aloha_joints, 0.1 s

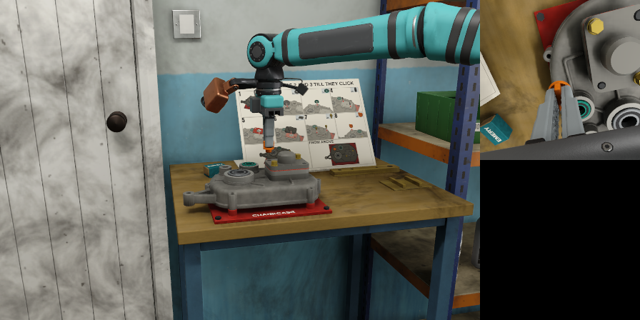R joints -13 13 82 0 85 -53, 771 159 135, 0 0 -100, -91 42 0, 6. Camera -39 819 360, 79 -56 -25, -58 -81 -2
[-0.220, 0.218, 1.432, 0.001, 1.485, -0.922, 0.05]

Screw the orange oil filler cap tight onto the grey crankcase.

[-0.311, 0.280, 1.338, 0.005, 1.514, -0.831, 0.00]
